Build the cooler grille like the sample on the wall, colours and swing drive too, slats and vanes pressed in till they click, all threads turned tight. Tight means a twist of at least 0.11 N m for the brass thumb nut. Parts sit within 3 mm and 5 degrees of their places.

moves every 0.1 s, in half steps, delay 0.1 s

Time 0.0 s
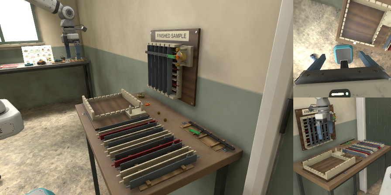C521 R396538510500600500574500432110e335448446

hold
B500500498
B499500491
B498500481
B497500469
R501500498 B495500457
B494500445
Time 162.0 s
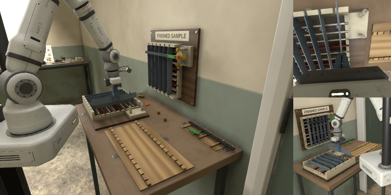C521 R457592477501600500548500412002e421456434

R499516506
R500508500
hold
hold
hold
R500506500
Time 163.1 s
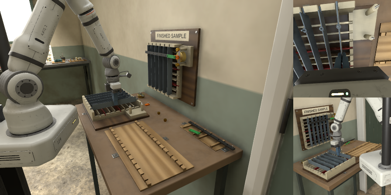C521 R456599478500600500548500412002e424460440

R500516500
R500514500
R500510500501500498500
R500512500
hold
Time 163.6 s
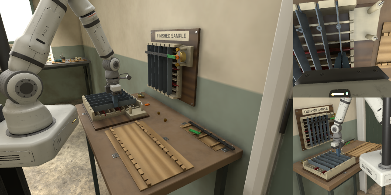C521 R456601478501600501548500412002e426462442

hold
R500508500
R500504500
R500500500
R500498500
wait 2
R500498500500500500513
hold
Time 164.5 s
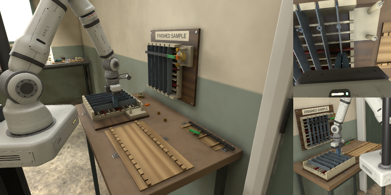C521 R456601478501600501548500412002e426462441

hold
hold
R500496500
R500488500
R500476500
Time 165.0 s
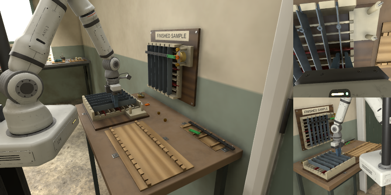C521 R456601478501600501548500412015e425461441

R500466500
R501462498
R500464500
R500474500
R500488500
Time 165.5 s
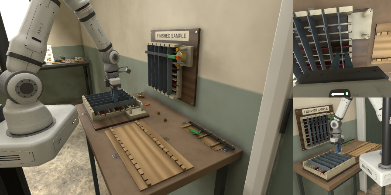C521 R456592478501600501548500412015e421457436

hold
hold
R501492503500500500540
R505484512500496500500
R512486535500486500500
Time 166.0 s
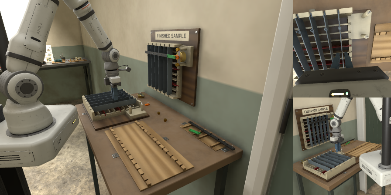C521 R457590479501600501548500412015e420457435

R521494559500476500500
R526498578500470500500
R531500585500466500500
R532500588500464500500
R532500591500464500500
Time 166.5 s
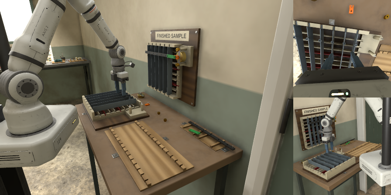C521 R463589497501600500569500427055e423461443

R531500590500466500500
R532500588500466500500
R532500588501466498500
R532500588503464499500
R532500588502464501500
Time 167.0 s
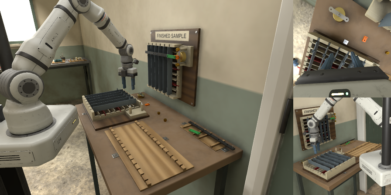C521 R472589521501600500588500453055e429473457

R533502586500466500500
R532512579500468500500
R534524569501470498500
R536540553501482498500
R537552540
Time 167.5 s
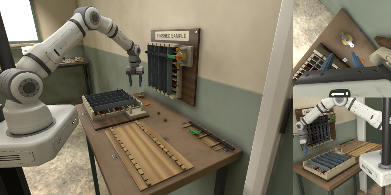C521 R481592541500600500598500481055e435489470

R531552525
R525542517
R516528509
R510518503
R506508501
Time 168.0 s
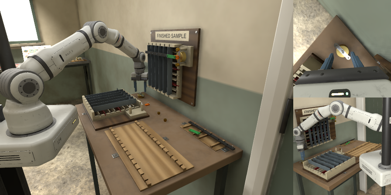C521 R487604547500600500598500482055e441504476

R502504501
hold
R500500500
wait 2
R500512500500498500507
R500522500
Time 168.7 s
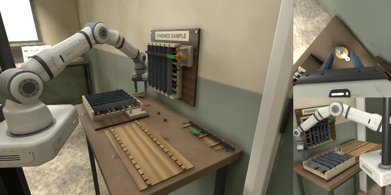C521 R488605547501600500598499482055e441505476

R500530500
R500528500502500501500
R498524499
R500518500
hold
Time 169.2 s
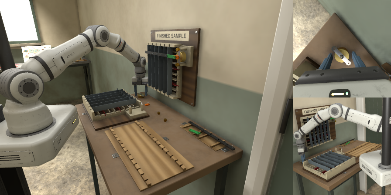C521 R488611547500600501598500483062e442508477

R500502500
R500500500
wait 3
R500500500500500500460
R500500500500500500460
R498500499500500500460
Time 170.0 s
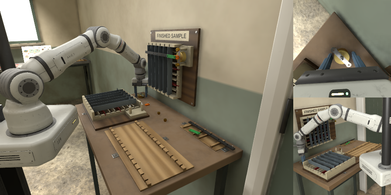C521 R488613547500600501598500483062e443509478

R498498499500500500460
R500498500500500500460
R500498500500500500490
R500492500500500500490
R498480499500500500490
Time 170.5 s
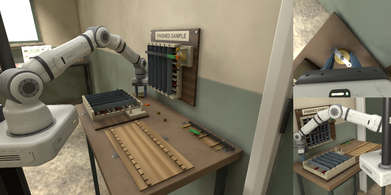C521 R488613547500600501598500483047e442509478

R488460493
R471438486
R460420477
R456412468
R462424459497506501500
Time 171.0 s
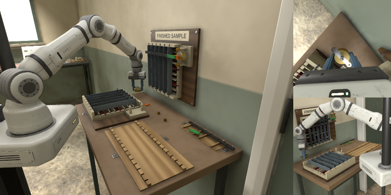C521 R482598543500600501598500483047e438497474

R474444453497518501500
R488466449499528502500
R497482445500534500500
R503492444500536500500
R507496441500536500500
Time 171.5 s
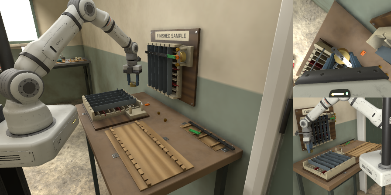C521 R477587530500600501592500462047e433481464

R509498441500536500500
R510500439500538500500
R508500440500538500500
R508498440500536500500
R509498438499536502500
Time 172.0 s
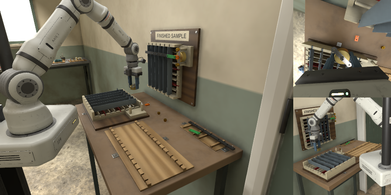C521 R479587514501600501574500432047e433473455

R509500441499538502500
R509500441500538500500
R508498440498536499500
R508498440498536499500
R508500440500536500500
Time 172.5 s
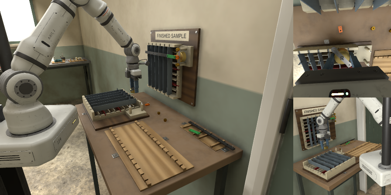C521 R482587498500600500546500411047e433467446

R508500440500536500500
R509498438500538500500
R509498441500538500500
R509498441500536500500
R508502442500536500500
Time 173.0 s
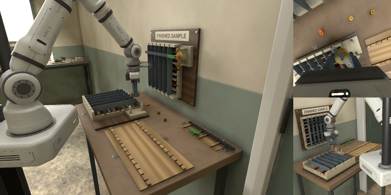C521 R484587481501600501513501401047e433463437

R506506446500536500500
R505516456498530499500
R505528468498520499500
R502532480
R501524491500502500500
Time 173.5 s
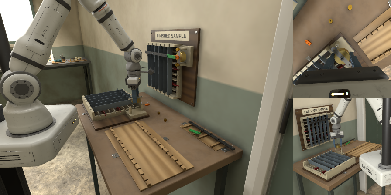C521 R486591470501600500487500401047e435462432

R499514497
R500508500
R500504500
hold
hold
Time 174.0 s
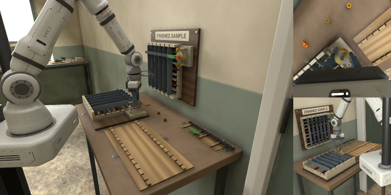C521 R486594469501600500487501401047e437463433

hold
R499506502
R497512501
R497516501499502502500
R500516500
R500516500500500500500
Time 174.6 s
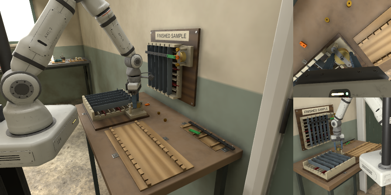C521 R485598469500600500486500401047e439465435

R500514500
R500512500
R500510500
hold
hold
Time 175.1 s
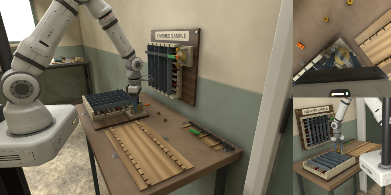C521 R485601469501600500487500401047e440466436

hold
R500500500
hold
hold
hold
R500500500500500500510
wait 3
R500496500
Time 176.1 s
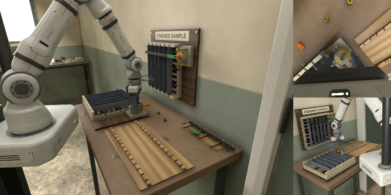C521 R486601469501600500487500401057e440466436

R500486500
R503470499
R510450494
R530444488501498498500
R561458475500494496500
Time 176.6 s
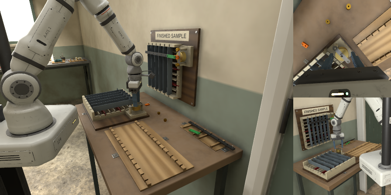C521 R488591468501600500487501401057e437463432

R586480467500492493500
R595494465498492492500
R595500465498492492500
R591508463498492492500
R582522467500492493500
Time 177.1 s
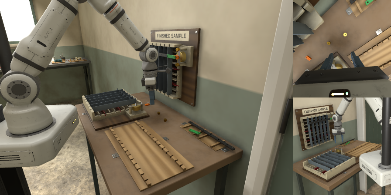C521 R510589460507600500494500400057e444466428

R563542476501494494500
R539556486
R517556494499500497500
R505544499
R499528502
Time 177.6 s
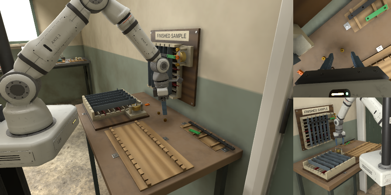C521 R522601455510599500497500400057e456475428

R498516499
R498508499
hold
R499500502
hold
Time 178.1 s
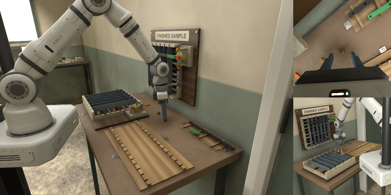C521 R522604455511599500497500400057e458477429

R500500500
hold
R500504500500500500473
R503512499
R503522499
R503528499
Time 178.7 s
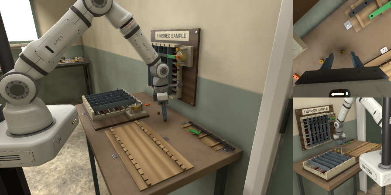C521 R522606455511599500497500400051e458478429

R503528499
R503522499
R502514501
R500508500
hold
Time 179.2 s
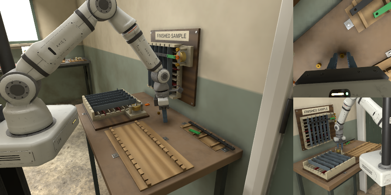C521 R523612455511599500497500400030e461482430

hold
hold
R500500500500500500470
hold
hold
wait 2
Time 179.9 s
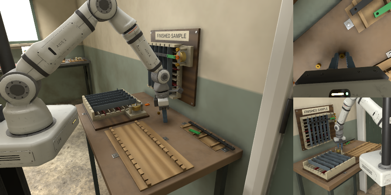C521 R523613454511599500497500400018e462482430

hold
R499494502
R497482501
R497464498
R491440495
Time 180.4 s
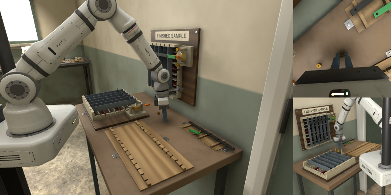C521 R523611455511599500497500400014e461481430

R483420493
R469408493
R451414501
R427440513
R410470524
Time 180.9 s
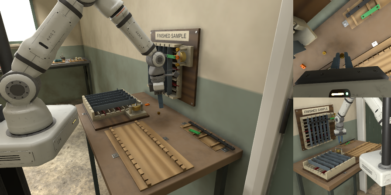C521 R516591454511599500497500400014e448467426

R399490529
R398498531
R399500529
R408502527
R427506522
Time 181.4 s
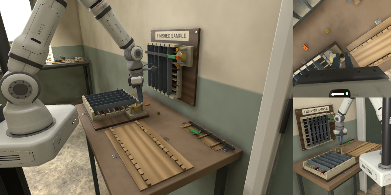C521 R490587461511599500497500400014e432458427

R450512515
R474516508
R491514504
R500510500
R501506498
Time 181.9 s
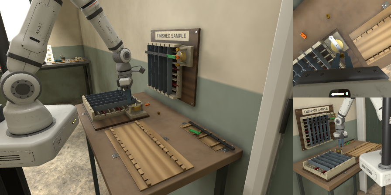C521 R478590465511599500497500400014e427457429

hold
hold
R497504501
R497508501
R499510502
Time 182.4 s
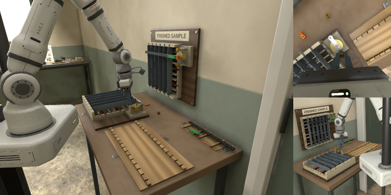C521 R478591465510599500497500400014e428458430

R500510500
R500510500
R500510500
R500510500
hold
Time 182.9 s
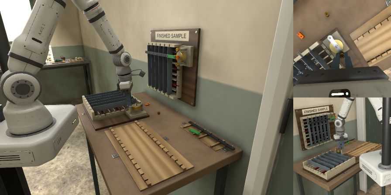C521 R478594465511599500497500400014e430459431

R500504500
hold
hold
R500500500
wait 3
R500500500500500500510
R500500500500500500509
hold
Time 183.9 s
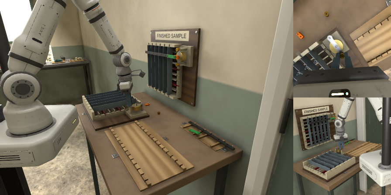C521 R478594465511599500497500400015e430459431

hold
R500500500500500504500
R498500499501500514500
R497502501501486519500
R499500502499456513500
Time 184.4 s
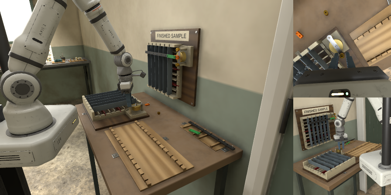C521 R478594465506600500497500400023e431460431

R499500502500428504500
R500500500500408500500
R498500499500398500500
R500500500500394500500
R500498500500392500500
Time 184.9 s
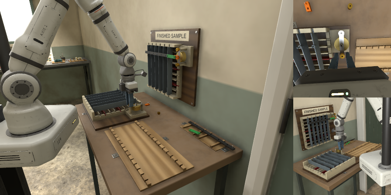C521 R478595465500600500560500420023e433460431

R500500500500392500500
R500500500500394500500
R500500500500394500500
R500498500500392500500
R500500500500392500500
